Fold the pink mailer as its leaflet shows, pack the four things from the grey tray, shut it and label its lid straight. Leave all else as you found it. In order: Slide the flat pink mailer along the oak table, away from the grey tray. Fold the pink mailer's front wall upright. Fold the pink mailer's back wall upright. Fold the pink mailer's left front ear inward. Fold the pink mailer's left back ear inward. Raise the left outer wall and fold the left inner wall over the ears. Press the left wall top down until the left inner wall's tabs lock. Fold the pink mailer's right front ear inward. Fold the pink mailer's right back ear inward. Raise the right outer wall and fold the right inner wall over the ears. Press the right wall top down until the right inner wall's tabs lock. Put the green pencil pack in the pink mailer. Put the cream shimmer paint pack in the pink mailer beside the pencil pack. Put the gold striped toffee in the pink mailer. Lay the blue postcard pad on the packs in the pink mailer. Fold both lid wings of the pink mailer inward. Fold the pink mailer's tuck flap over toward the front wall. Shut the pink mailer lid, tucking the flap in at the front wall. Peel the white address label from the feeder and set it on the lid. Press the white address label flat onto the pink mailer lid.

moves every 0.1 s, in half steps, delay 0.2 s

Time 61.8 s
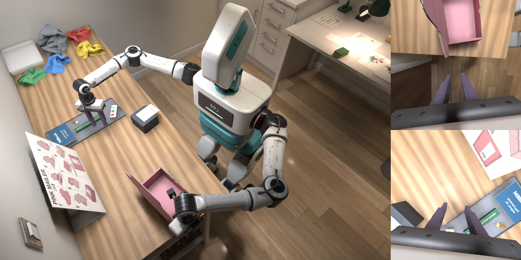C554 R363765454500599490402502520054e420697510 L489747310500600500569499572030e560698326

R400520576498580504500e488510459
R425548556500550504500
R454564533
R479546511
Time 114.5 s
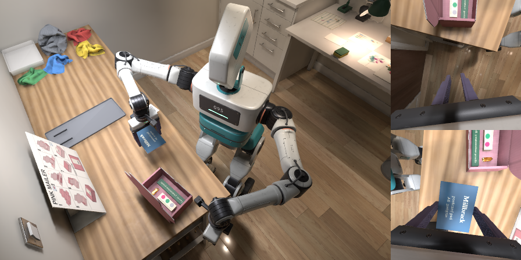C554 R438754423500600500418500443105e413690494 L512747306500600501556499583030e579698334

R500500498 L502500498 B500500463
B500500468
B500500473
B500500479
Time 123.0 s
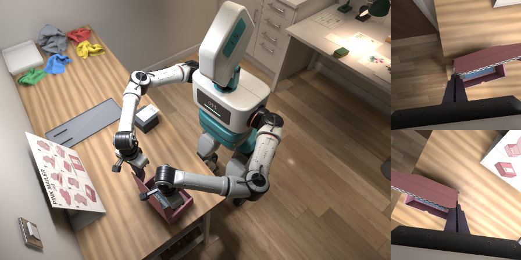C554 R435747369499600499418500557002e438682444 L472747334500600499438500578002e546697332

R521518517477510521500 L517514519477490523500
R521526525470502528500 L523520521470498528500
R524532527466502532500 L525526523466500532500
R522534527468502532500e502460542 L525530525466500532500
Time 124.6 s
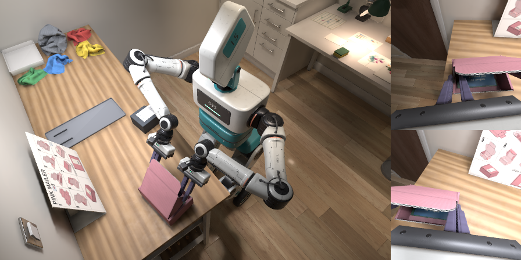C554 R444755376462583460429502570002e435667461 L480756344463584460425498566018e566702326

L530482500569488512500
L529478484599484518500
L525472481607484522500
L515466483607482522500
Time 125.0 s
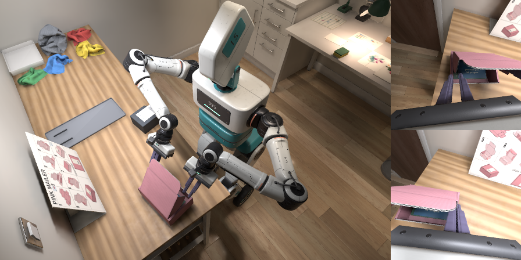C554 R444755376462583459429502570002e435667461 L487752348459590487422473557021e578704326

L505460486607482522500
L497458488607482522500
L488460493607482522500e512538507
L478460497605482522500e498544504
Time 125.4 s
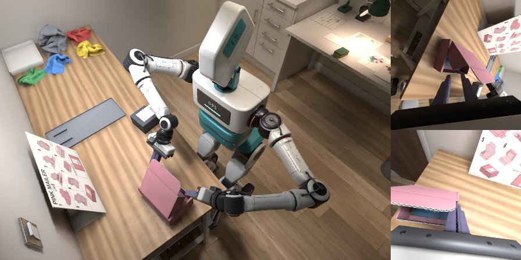C554 R444755376462583459429502570002e435667461 L490744344442566548427432505030e600712330

L472460500603484522500e492548504
L478468497579488517500e492540504
L490484497537494508500e498522504
hold
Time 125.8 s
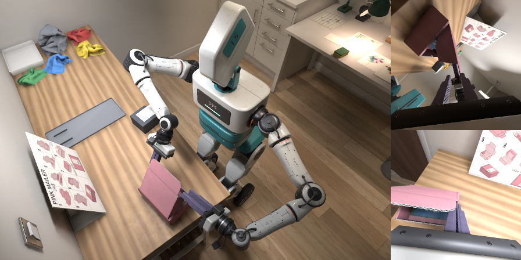C554 R444755376462583460429502570002e435667461 L486736343428508569441441445030e601721331

hold
L498500502
L490500509500502500500
L477502519498504502500
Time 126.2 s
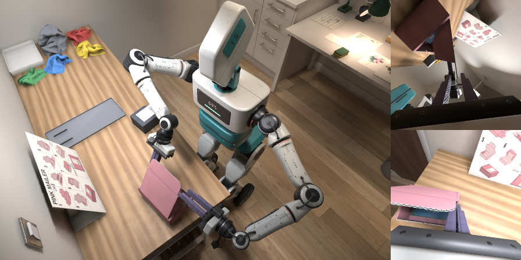C554 R444755376462583460429502570002e435667461 L485735342427500568443445439030e600724331

L468502528496506502484
L466502528496506504500
L473502522498504502470
hold
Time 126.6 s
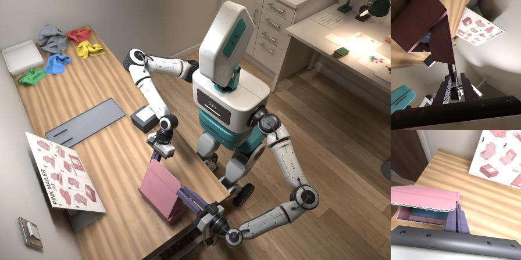C554 R444755376462583460429502570002e435667461 L480735347429500570442443442030e597726330

hold
L500500500
hold
hold
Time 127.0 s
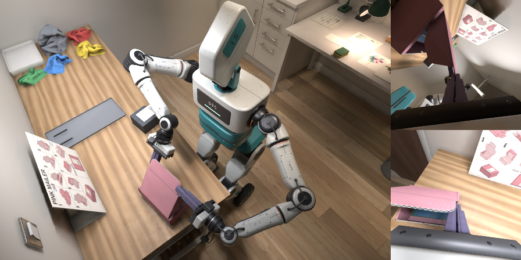C554 R444755376462583460429502570002e435667461 L477735349430500571442443443002e594727330

R500506502502500498516
hold
hold
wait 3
R506498502500504500500
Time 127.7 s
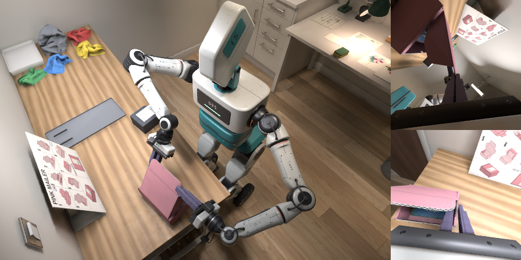C554 R444756376462584460429502570018e434668461 L477735348430500571442443442002e594727330

R516496505498508500500
R529492512498506502500
R533486524
R511484543 L500502502496500502500
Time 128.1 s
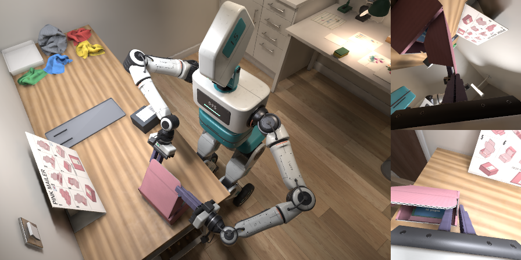C554 R446756377462584461431502572018e435667460 L477735349430500571442443442002e594727330

R462490566e474490576 L504506506494498504500
R431496548495490488500e450516609 L511516513485500513500
R428500494484472473500e435556622 L521530523468500530500
R431502454478460463540e440580606 L526540527456500541500
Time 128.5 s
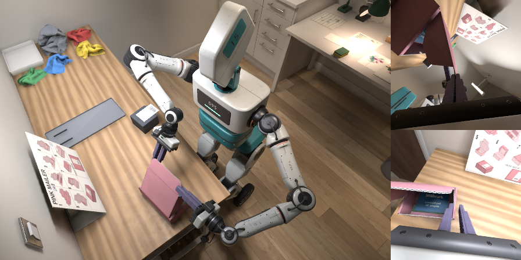C554 R446753386460583461432502573018e434664468 L478735349430499571443441443002e594727330

R438500440478460465540e454584567 L523542523453500545500
R446496433478462467540e460600528 L519542517451500547500
R458502430478462469540e464618500 L517542515449500551500
R482514425474458465540 L515548513441500560500
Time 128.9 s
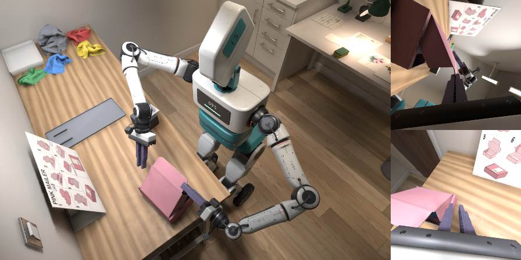C554 R432753380492582443419528552018e421679489 L483742354430500571464414464002e600730332

R507522419472454462527 L513550511432500568500
R533528422472454462500 L506546506432500568500
R554534433474456463500 L500538500438500564500
R566538438476466469500 L496532494440500564500
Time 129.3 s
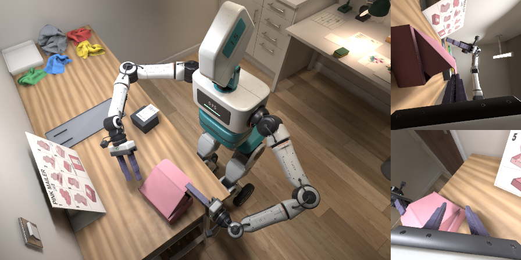C554 R427755364533568434420557519058e416705482 L486752358430500571506400506002e602735335

R576542435485482483500 L489526489438500566500e484526507
R577544439 L487520489443500557500
R567540454 L491510490462498538500
R550534471 L498502498491498511500
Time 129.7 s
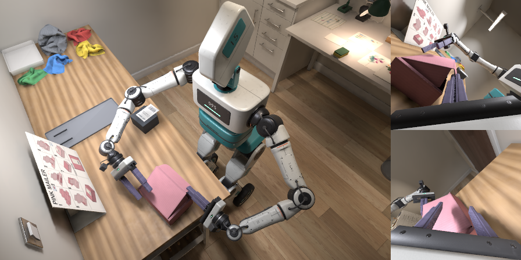C554 R441764349563547438434575490081e423724463 L486759357430500572549427548002e600742337

R525518486 L506492506525500475500
L511484511549500449500
L509478512560500438500
L507478510559500440518
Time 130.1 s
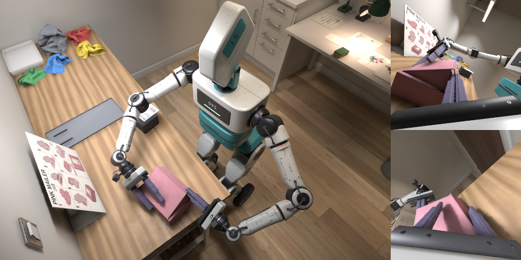C554 R452770342562547437434574490081e426728457 L485760356430500571554435553002e600742337

L504480506545500455500
L504486500528500470500
L507488490513500485500
L517492479506500494500
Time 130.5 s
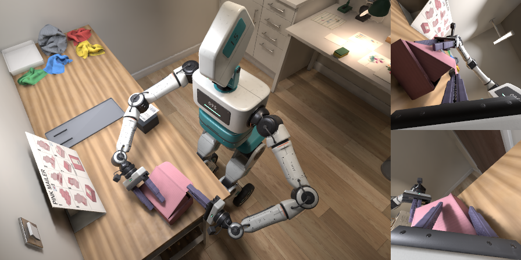C554 R453770342562547437434574490081e426728457 L487755358430500571520404520014e603737336

L530492466504500498500
L536492462496498492480
L530488472481494479500
L519480489472494474500
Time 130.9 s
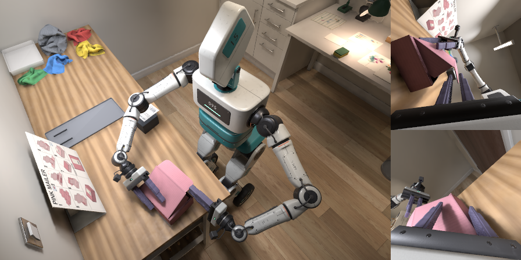C554 R453770342562547437434574490081e426728458 L491753354430500571513402513020e605734336

L510474499483496483500
L502476504
L500486502
hold
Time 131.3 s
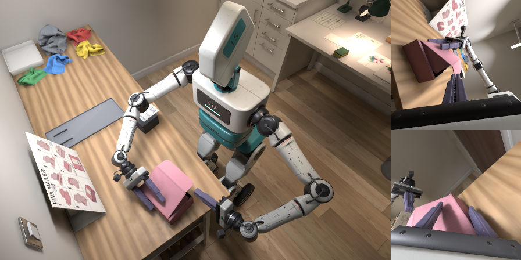C554 R452770342562547437434574490081e426728458 L496749350428521567497404527000e611724336

L500500500
hold
hold
hold
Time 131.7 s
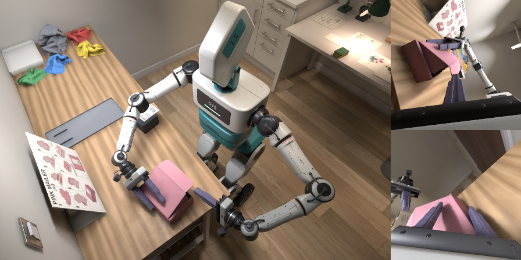C554 R453770342562547437434574490081e426728458 L496748350428520567497404527000e612723336

L476500531504498494500
L450500563509496489500
L434500574
L432502568e453520485
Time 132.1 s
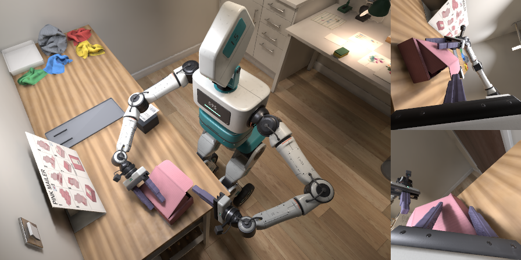C554 R453770342562547437434574490081e426728458 L492748355428521567494403524000e611724336

L443506555
L458514539496500504500
R500502502500498500500 L477526523477500521500
R500502506500496500500 L493534510455498545500
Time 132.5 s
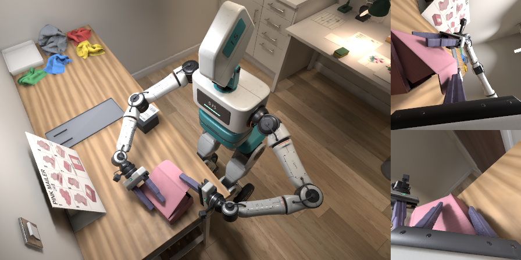C554 R452770342562547437434574490081e426728458 L480748368428521567493403522000e602728333

R502502506500496502500 L498536500441498560500
L496538494434500564500
R502502500498498502500 L491536490432500566500
R500502502498498502500 L489534487432500566500
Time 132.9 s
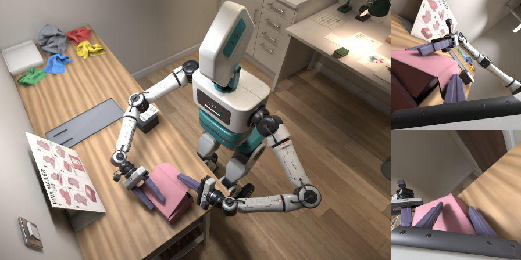C554 R452770343563547438434574488081e426728457 L477756371421517560524420554000e604734335

R500502502498498502500 L487528485438500562500
L485524485445500553500
R502502502498498502500 L487520487456500541500
R502502502496496504500 L491518490468500530500
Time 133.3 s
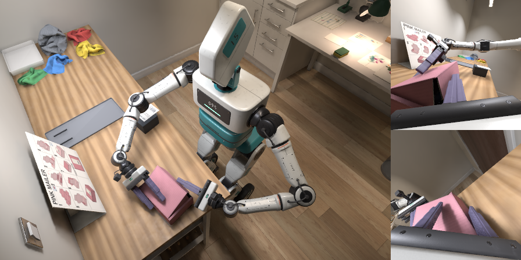C554 R453770343563547438432572486081e426728458 L475762369416505554551473582000e605748343

R502502504494494504500 L496520494477498521500
R502504504494494506500 L498520498483498517500
R502504504492494508500 L502518500487500511500
R502506506490492509500 L504514504492500506500
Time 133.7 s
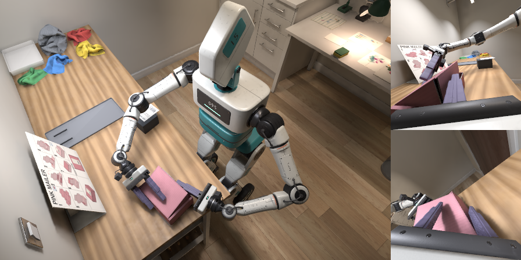C554 R453771344563547438431570481081e426728458 L473766368415499553553503585000e603757349

R502506506492492508500 L511498511496500504500
R502508504494494508500 L517480519498502498500
R502508506496496506500 L509456514487506479500
R500508506496496504500 L496440506476512459500e487404421
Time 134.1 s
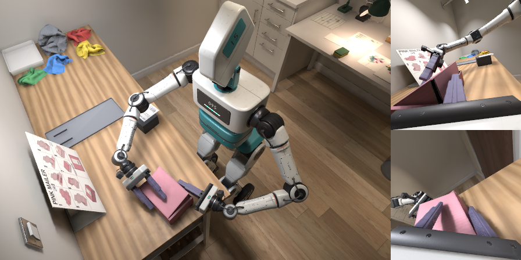C554 R453771344564546438428565475081e425729459 L475768369415498553553510584000e604759352

R498508502498498504500 L492434498471514450500e458414426
R498508502498498504500 L486452493467516444500e414448441
L477472485462516436500e365474452
L473490476467510444500e354486469
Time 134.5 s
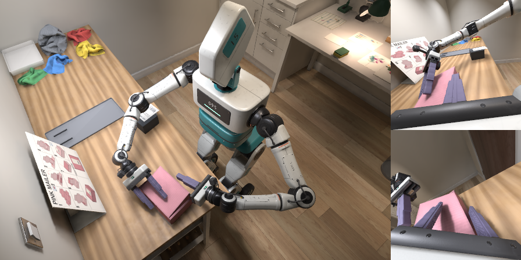C554 R454771345564546438427562471081e425730460 L475755371425533558563508577000e602743339

L472510472482504469500e405496490
L479532475
L489548487
R496504500 L498554498
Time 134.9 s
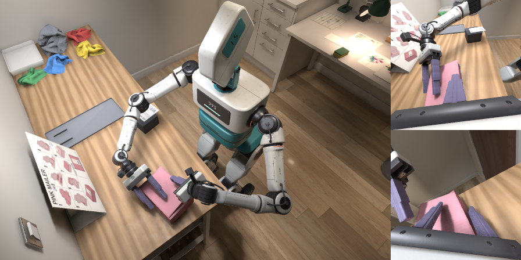C554 R454771345564546438427561470081e425730460 L469755366445564554570500572000e576740332

R494498498 L500554500
R494490494 L502552500
L500544500
L500530500
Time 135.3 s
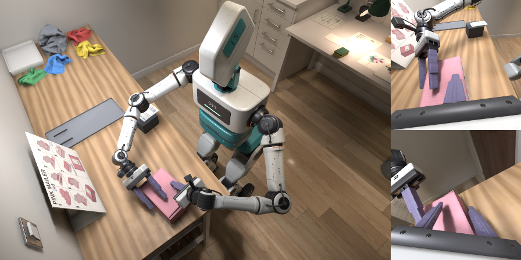C554 R453771345564546438427561470081e425730460 L468766365445564554570500572000e577744334

L500516500
L502510500498500498500
hold
hold
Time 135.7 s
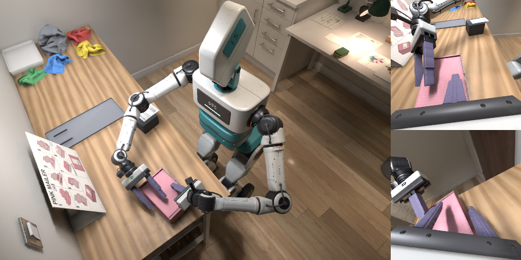C554 R453770345563547438426561470081e425729459 L468770365444563554570501572000e579746335

R496490494 L499488490
R490474493 L499468478
R478434503 L493456456
R467400524500502500500 L490462438
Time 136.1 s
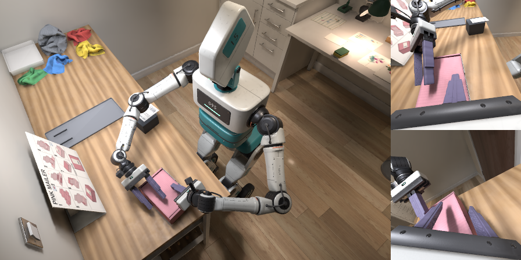C554 R452769344564547438426561470081e426729459 L468768364445564553570500572000e578745335

R466408562504508492500 L490474424
R474440596505512484500 L489484422
R481472619505518478500 L490490436
R488492631504522472500 L491492454
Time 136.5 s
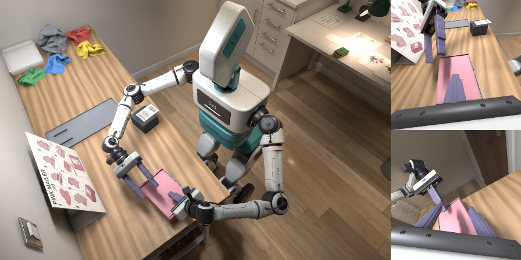C554 R447752350563546437427563473081e421721466 L467762352445564553570500572000e574741332

R490500635506524470500 L496496474
R490502633506522470460
R492502633506522470460
R492502635506524468460
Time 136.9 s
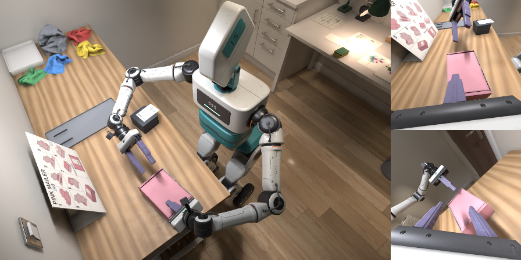C554 R442748381559536427438578489081e417722499 L465760341445564554570500571000e570738331

R490500635506524470500
R490500633506522470460
R490500633506522470473
R490502633506522470500
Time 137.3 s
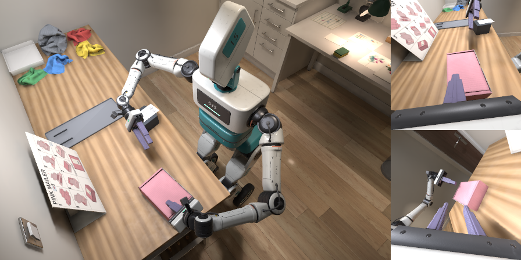C554 R440748410551527418457590503040e427718532 L466760341445564553570500572000e570738331

R490502633506522470500e589430577
R490500633506522470500
R490500635506524470500
R488502635506524472500
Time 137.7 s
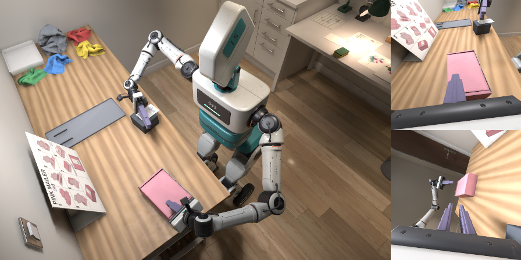C554 R437748439541521411480597513020e446703553 L466760341445564553570500572000e570738331

R488502633506522472500
R488502635506522470500
R490502635506522472500e555466509
R490504635505518476500
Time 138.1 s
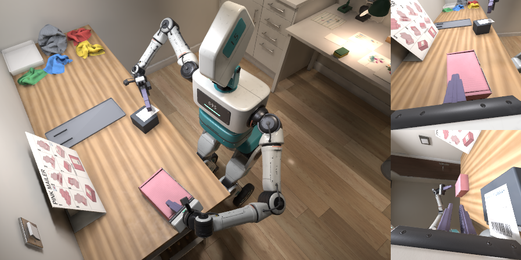C554 R434748468528518406504598520020e464690561 L466760341445564553570500572000e570738331

R490516629503510486500
R491538617
R496578568
R501608516
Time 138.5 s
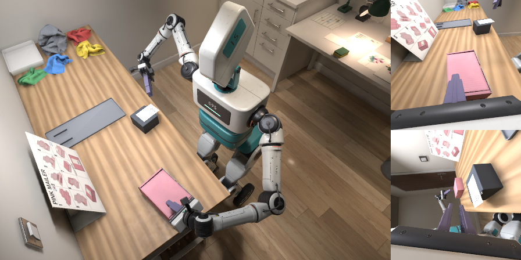C554 R432750496519517403520596521020e472685562 L466760341445564553570500572000e570738331

R506590474
R510554457
R508522469
hold
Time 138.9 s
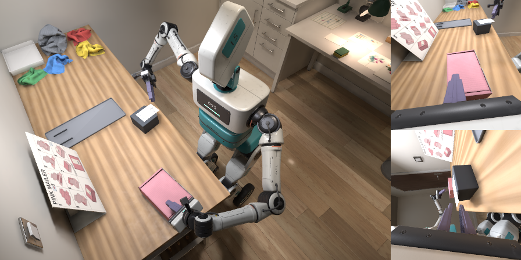C554 R432768498520516403520596520020e462694561 L465760341445564553570500572000e570738331

R500502500
hold
R500500498
R503500484
R506502468500502500492
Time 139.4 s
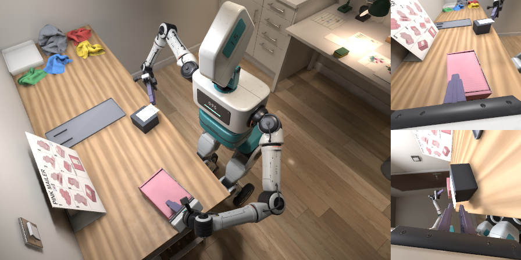C554 R433770495520517404520596521020e461695561 L466760341445564553570500572000e570738331

R508502459
R508502463
R505502478
hold
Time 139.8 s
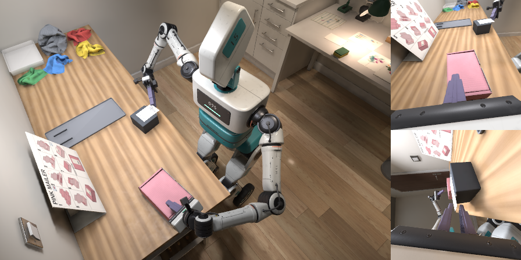C554 R434770490519517403520596521020e461695561 L466760341445564553570500572000e570738331

hold
R500500500500500500488
hold
hold
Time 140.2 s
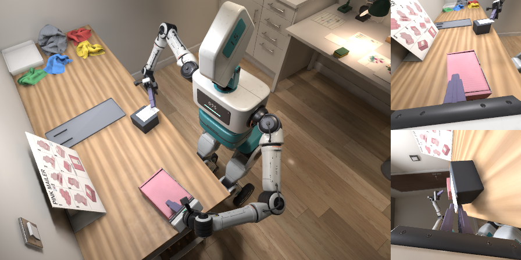C554 R435770486519517403520596521012e461695561 L465760341445564553570500572000e570738331

hold
L498500500
hold
hold
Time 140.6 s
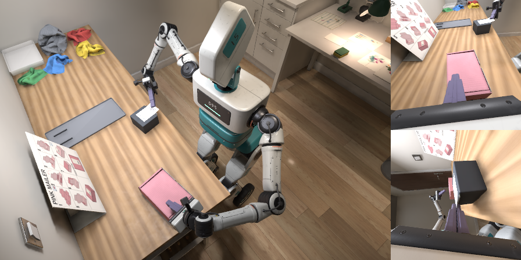C554 R435769486519515403519596519001e461695561 L466760341445564553570500572000e570738331

R498488508
R499460510
R504430492e549458509
R512418461e551460507
R516428435500500500500
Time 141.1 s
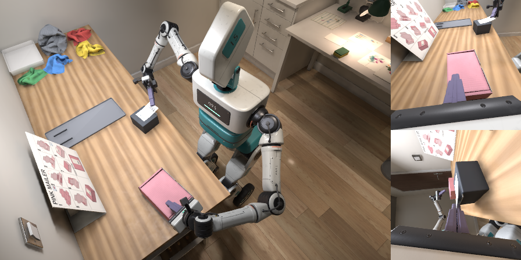C554 R434765487519517403520596521000e464692561 L465760341445564553570500572000e570738331

R519446419498500500500
R521466409496500502500
R522486405
R522496401496500502500
